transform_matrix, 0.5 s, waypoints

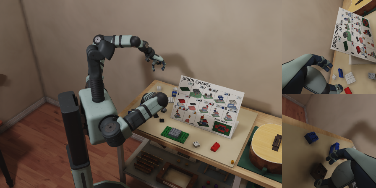R 374 197 46, 1 0 -100, 26 97 0, 51, tips 13 8 104, 20 71 105, 5 71 105, -8 34 55. L 514 276 331, 0 0 -100, -100 8 0, 45, tips 12 -10 104, 20 -68 105, 5 -68 105, -9 -34 55. Base. Camera -155 -1275 1335, 27 77 -58, 94 -34 -2
right matrix: -0.966 0.260 0.005 0.374 0.260 0.966 -0.005 0.197 -0.006 -0.003 -1.000 0.046; gripper: 0.051; thumb: 0.013 0.008 0.104; index: 0.020 0.071 0.105; middle: 0.005 0.071 0.105; ring: -0.008 0.034 0.055
left matrix: -0.079 -0.997 -0.001 0.514 -0.997 0.079 0.002 0.276 -0.002 0.001 -1.000 0.331; gripper: 0.045; thumb: 0.012 -0.010 0.104; index: 0.020 -0.068 0.105; middle: 0.005 -0.068 0.105; ring: -0.009 -0.034 0.055
base: 0.000 0.000 0.000

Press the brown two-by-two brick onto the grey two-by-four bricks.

right matrix: -0.966 0.260 0.006 0.374 0.259 0.966 -0.005 0.197 -0.007 -0.003 -1.000 0.031; gripper: 0.046; thumb: 0.013 0.010 0.104; index: 0.020 0.069 0.105; middle: 0.005 0.069 0.105
